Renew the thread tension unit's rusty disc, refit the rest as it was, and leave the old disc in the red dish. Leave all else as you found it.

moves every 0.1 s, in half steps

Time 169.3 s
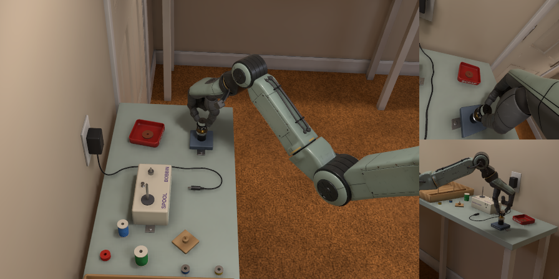C545 R508738508500600500429500570007t515538648i523575650m508552580r486549571e588712433

R498500499501574498500t509519495m500500496r500501497
R500500500501574498500
R498500499501574498500t511519495i501483495m500501497r500501497
R498500499501576498500
R499500497501578498500
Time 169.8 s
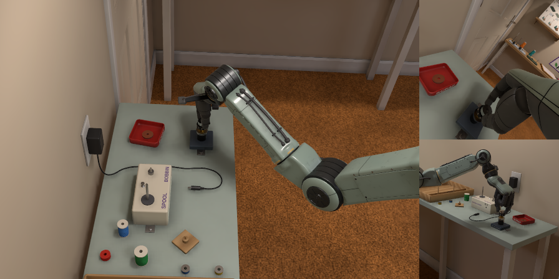C545 R507738508499600500491500600008t514537649i522575650m508553576r486551568e580710428

R501500498501578498500t513520494m500501499r500501499
R500500500499576497500
R494500498499570497500
R494500500501566498500
R496500501499558497500t506511497i501491497
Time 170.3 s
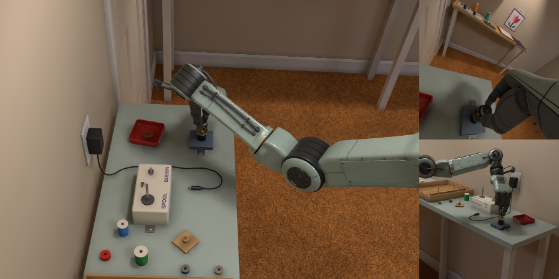C545 R508738508499600501554500584009t516537649i522575650m508554575r486551567e566697431

R498498499499542497500t498502500i500498500
R498500499499524497500t499500500i500499500
R498500499498510499500i500499500
R501500498t501500499i500500499
Rt501499499i500500499
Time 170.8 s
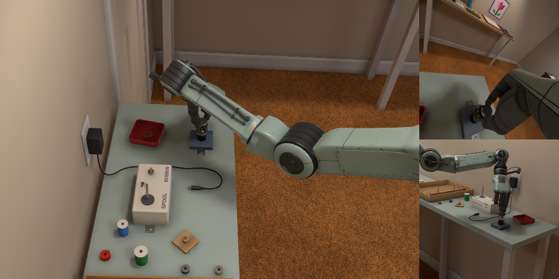C545 R508738508500600500567500574012t514535648i522577650m508554575r486551567e561688434

Rt501496499i500504499
Rt503495500i499505499m500499506r500498505
Rt504497501i499504500m500497509r500499506
R500500500500498500500t504498501i499503501m500498509r500499506
R500500500500496500500t502496500i499505500m500500507r500499507
